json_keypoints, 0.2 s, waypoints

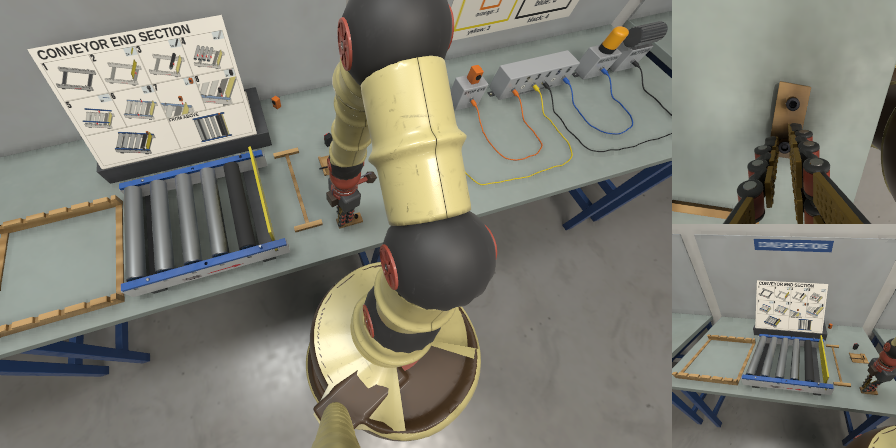R 360 -148 36, 0 0 -100, -99 15 0, 10. Base. Camera 24 151 905, 34 -28 -90, -62 -78 0
{"arm": {"points": [360.4, -148.1, 156.4, 375.1, -150.3, 36.4, 345.3, -145.7, 36.4]}, "base": [0.0, 0.0, 0.000]}

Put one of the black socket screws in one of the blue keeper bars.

{"arm": {"points": [360.4, -148.1, 207.3, 370.2, -150.1, 87.3, 350.5, -146.8, 87.3]}, "base": [0.0, -0.5, 0.000]}
